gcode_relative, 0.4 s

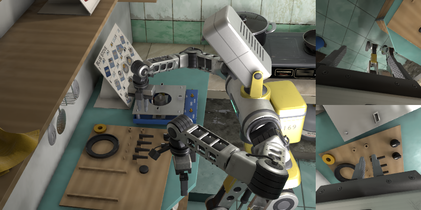R 425 -346 153, 1 0 -100, -93 37 -1, 19. L 340 250 321, 0 0 -100, 0 -100 0, 110. Base. Camera 467 1188 1338, -6 -79 -61, -99 11 -5

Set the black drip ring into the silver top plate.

T1 G91 G1 X71.3 Y57.4 Z-1.6 A0.3 B0.0 C-3.4 S18.6
